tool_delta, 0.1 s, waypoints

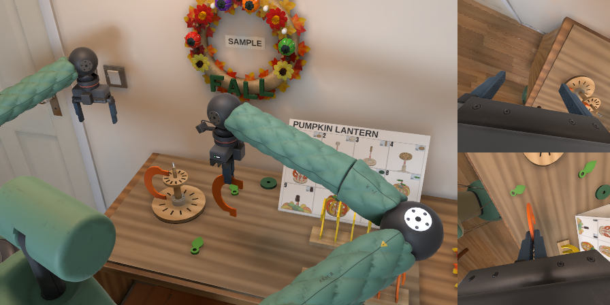R -35 756 971, 0 100 -1, 43 1 90, 4. L -480 758 1327, 0 100 0, 99 0 -17, 110. Camera 1022, -3 57 82, 100 5 0

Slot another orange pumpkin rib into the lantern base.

R620514479499501437496 L499500500500500500500
